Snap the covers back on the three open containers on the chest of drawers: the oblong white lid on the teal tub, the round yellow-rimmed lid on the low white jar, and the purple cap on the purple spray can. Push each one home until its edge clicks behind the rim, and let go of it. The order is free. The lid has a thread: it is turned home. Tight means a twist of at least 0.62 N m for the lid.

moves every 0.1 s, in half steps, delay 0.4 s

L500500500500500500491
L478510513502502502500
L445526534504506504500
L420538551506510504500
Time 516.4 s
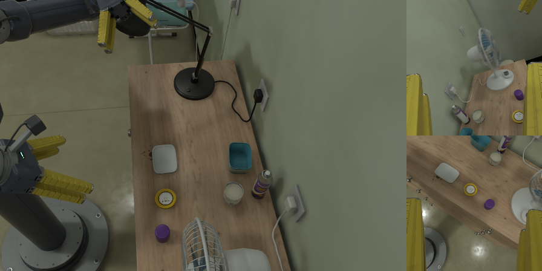C556 R444666336557573537558495419110e403658236 L466652423537507407413538468110e412709529

L414542553508512506500
L416540553508512506500e428554496
L416540551508514506500
L418546551506512508500
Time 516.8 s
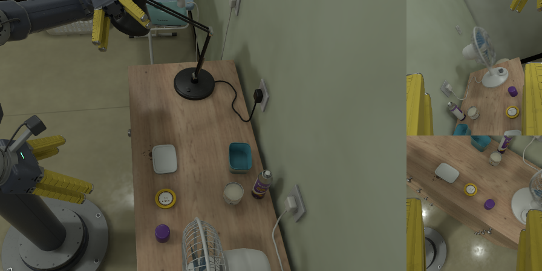C556 R444666336557573537558495419110e403658236 L456656430534510406412538472101e402714532

L420554547506512510500
L429570538506508512500
L445584526504506514500
L466596511503502516500
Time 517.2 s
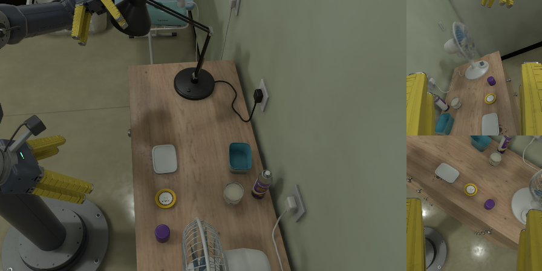C556 R444666336557573537558495419110e403658236 L439665441526516405408535481101e386726530

L484604497503498518500
L502606486503496520500
L513602478503494520500
L523600471505492518500
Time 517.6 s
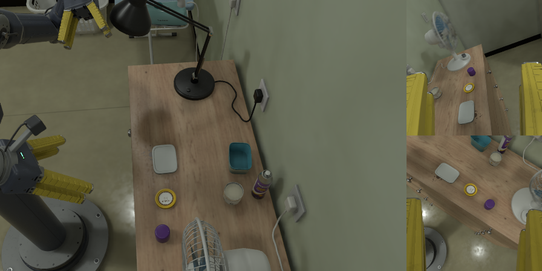C556 R444666336557573537558495419110e403658236 L427684446521520404404525484101e367739524

L529598467509490516500
L535594465515492516500
L541592463519492515500
L547586458524492513500e540498507
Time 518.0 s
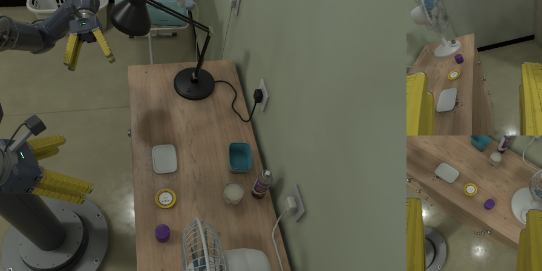C556 R444666336557573537558495419110e403658236 L429703442522523405403514481101e353746517

L548582454528492511500
L554576452530494509500
L560574450532496509500
L566568452534496511500e620488498
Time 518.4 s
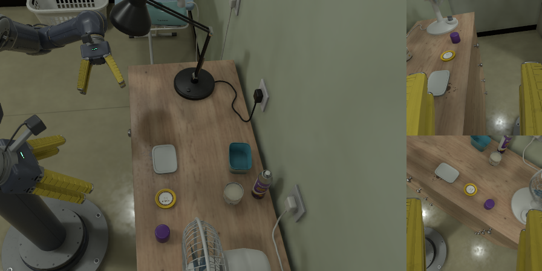C556 R444666336557573537558495419110e403658236 L437723434524536410403506477101e356746516

L572562451534498511500e632488485
L576556453536500509500e641482475
L580550455536502509500e645476465
L583542457536504509500e645472455
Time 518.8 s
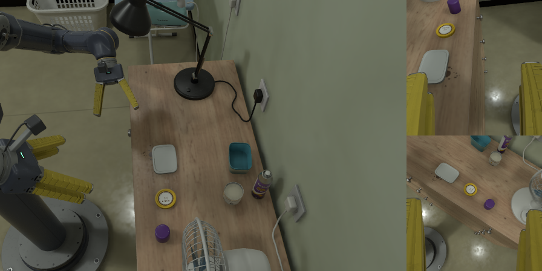C556 R444666336557573537558495419110e403658236 L449739423522557421403504476101e375745517

L585536459536504511500e642466445
L585532461534506509500e632462437
L583530461534506509500e620460434
L571526466530506507500e600462437
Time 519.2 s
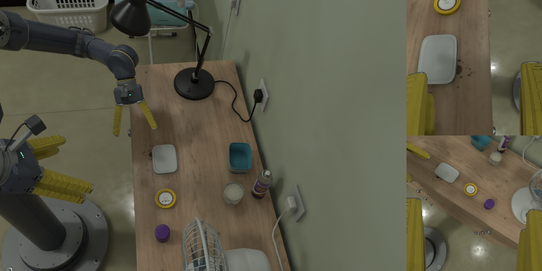C556 R444666336557573537558495419110e403658236 L465751413516576437402503479101e405741510

L555520474524504505500e576462451
L533512485514502504500e547470472
hold
hold
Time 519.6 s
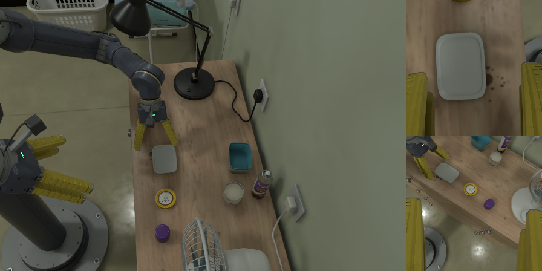C556 R445666336557573537558495419110e403658236 L482757405508590457401500484101e430733496

L500500500
hold
L500506492
L497516480e508494494
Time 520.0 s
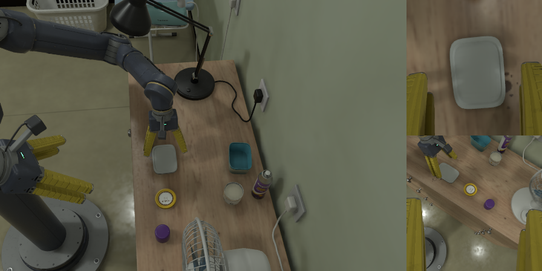C556 R444666336557573537558495419110e403658236 L486759403506593463401500485101e436729493

L499524474e512496490
L501526476500502500500
L499526480
L500526486
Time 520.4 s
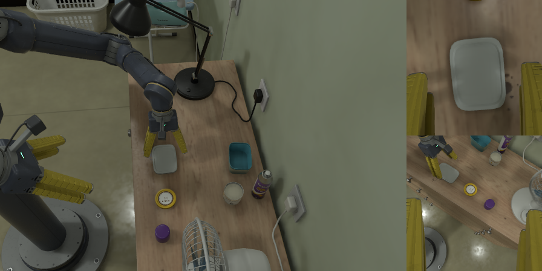C556 R444666336557573537558495419110e403658236 L486760401506593463401500485101e437729492

L502522492
L500518496
L500512498
hold
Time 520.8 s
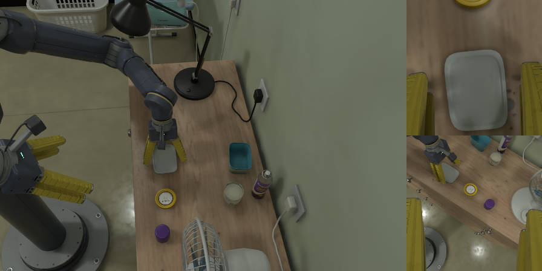C556 R444666336557573537558495419110e403658236 L486766397505593463401500485101e437731489

hold
L500500500500500500469
hold
hold
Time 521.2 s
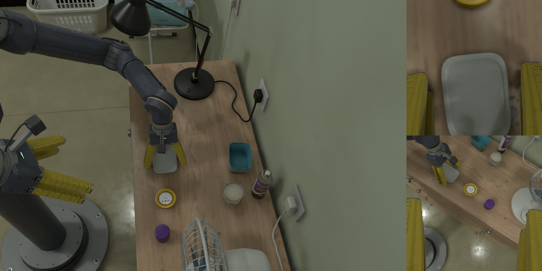C556 R444666336557573537558495419110e403658236 L486769396505593463401500485101e436732488

hold
hold
hold
hold
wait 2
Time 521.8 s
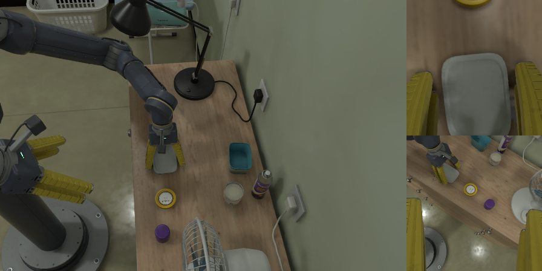C556 R444666336557573537558495419110e403658236 L487768396505593463401500485082e437732488

hold
L502486500
L508470498
L528460493
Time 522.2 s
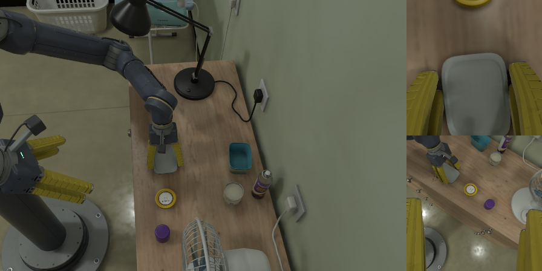C556 R444666336557573537558495419110e403658236 L487768396505593463401500485081e437732488

L552460488
L575468481e545472458
L591476479500502500500e546472446
L597480475e548470440
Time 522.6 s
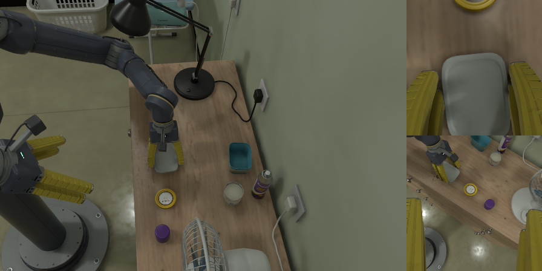C556 R444666336557573537558495419110e403658236 L489763396505593463401500485081e440729488

L599480477e548464438
L599478477e546460434
L601478476500502498500e546456430
L601480480
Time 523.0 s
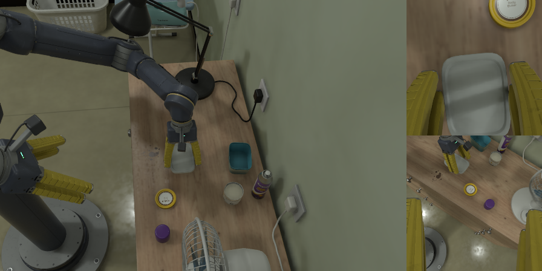C556 R444666336557573537558495419110e403658236 L509757391504593463401499487081e450722477

L600480491502502496500
L596482513502506496500
L591484535500510498500
L576488557500512498500
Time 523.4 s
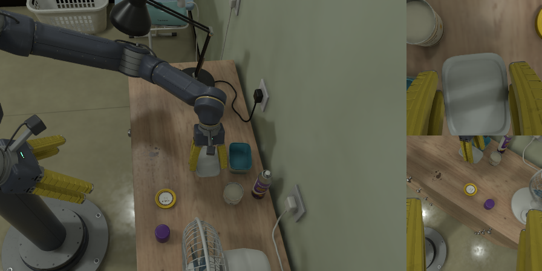C556 R444666336557573537558495419110e403658236 L528753387503593462401498488081e460713462

L556490568500514498500
L536496567502512498500
L522498551502510498500
L511500528
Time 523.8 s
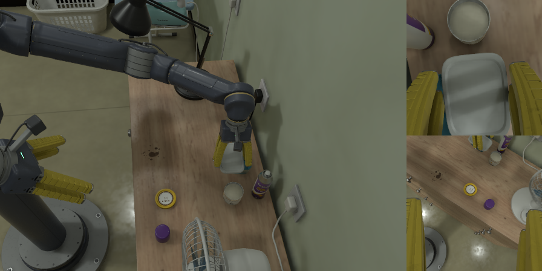C556 R444666336557573537558495419110e403658236 L548749395501592462400499496081e467698450

hold
hold
hold
L499506484
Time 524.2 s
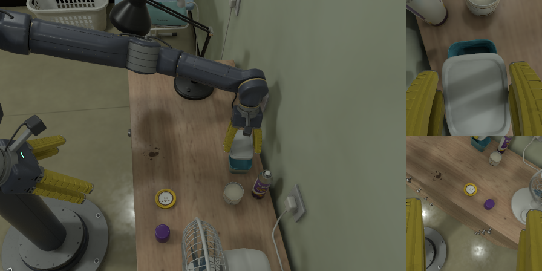C556 R444666336557573537558495419110e403658236 L552749404499593462400500502081e469692449

L499512468
L499518462
L499520468
L499522482500498500500
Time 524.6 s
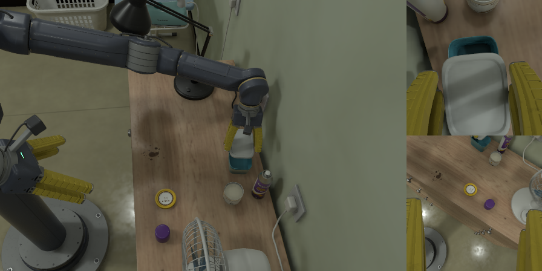C556 R444666336557573537558495419110e403658236 L552749403499593462400500502081e469692448

L500522490
L500520498
L500516500
L500510500
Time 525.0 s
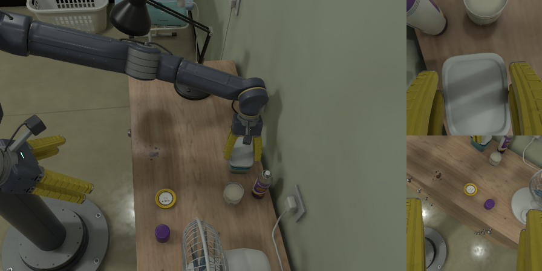C556 R444666336557573537558495419110e403658236 L551754396499593463400500501081e469693441

hold
hold
L500510500
L500516500
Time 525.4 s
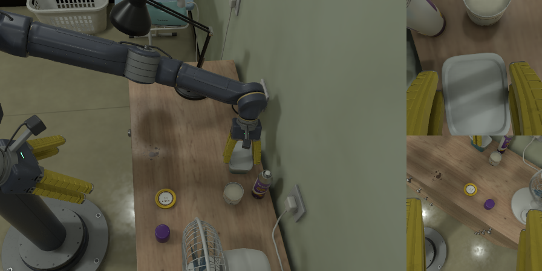C556 R444666336557573537558495419110e403658236 L551756396500593462400500501081e469694440

L498522500
L498528500
L498534500
L498538502
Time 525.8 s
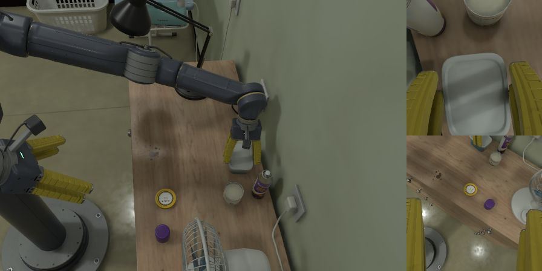C556 R444666336557573537558495419110e403658236 L552757396500593463400500501081e469693439

L498538502
hold
hold
hold
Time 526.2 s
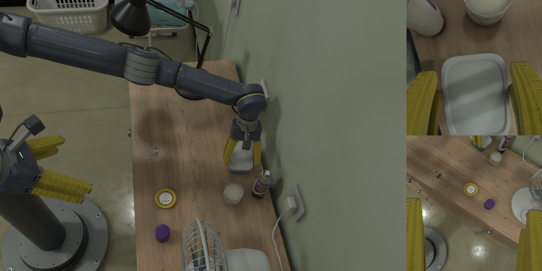C556 R444666336558573537558495419110e403658236 L552757395500593463400500501083e469693438

L498518502
L498502502498500500514
L498502502
hold
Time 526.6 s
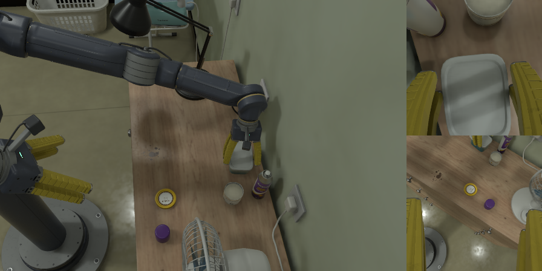C556 R444666336558573537558495419110e403658236 L552757395500593463400500501083e469693437

L498504500
hold
hold
hold
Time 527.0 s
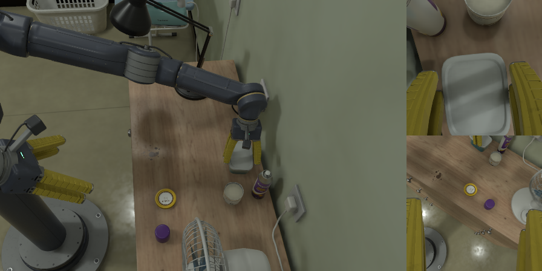C556 R444666336557573537558495419110e403658236 L552757396500593463400500501084e469694440

hold
hold
R518540497502500498462 L498482498
R536580495504500496500 L492468494502500502485e499504516
R544600490506500496500 L473464483510498504500
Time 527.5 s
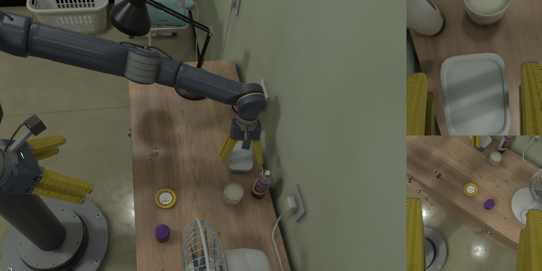C556 R444666336557573537558495419110e403658236 L551757396500593462400500501101e469694440

R544598492506498496500 L451474468518492505500
R544598492506498494500 L433484458526490507500
R544598490506500494500 L418496453530488509500e502492512
R544598490506500496500 L408502447530488509500e504482508
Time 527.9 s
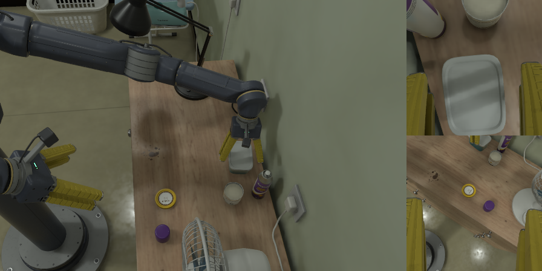C556 R451679335559571539558496419100e401670234 L549752394499594465400499500101e468695444

R544598492506500496500 L402506449524490507500e502490506
R544600492506500494500 L400512451516492503500e498500508
R544600492504500494500 L398516451512494502500e498506510
R544598492504500494500 L398518453508496500500
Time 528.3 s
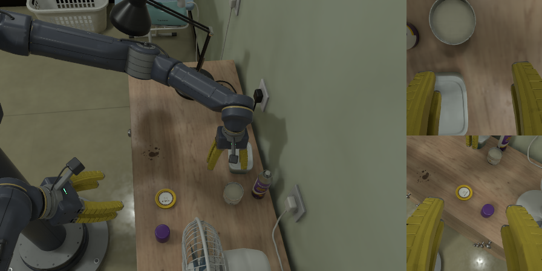C556 R460699334560567542559498419073e395688233 L533750384497599485400496491086e468696448

R544596492506500494500 L400518453506496500500e496512500
R544598490506500494500 L402518455506496500500e500506494
R544598490506500496500 L408516457506498498500
R542594493506500496500 L425514465506498500500
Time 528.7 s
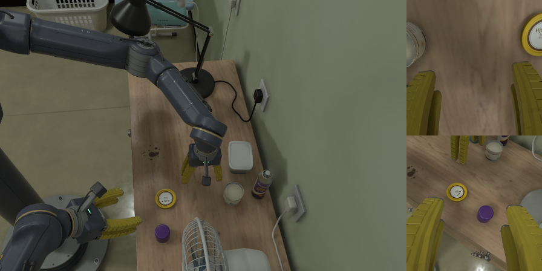C556 R470723332563563545560498420073e389704234 L509754373498600495401498486086e467697451

R538586495504500496500 L445510474504498500500
R532572495504502496500 L469506485e502498490
R526554495504502496500 L488504494
R514528498
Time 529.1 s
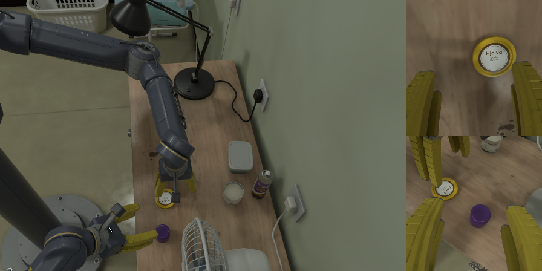C556 R478740331564560548560500420073e384716238 L493757366500600499401500484086e467699449

hold
R500500500
hold
R502502502 L502502500
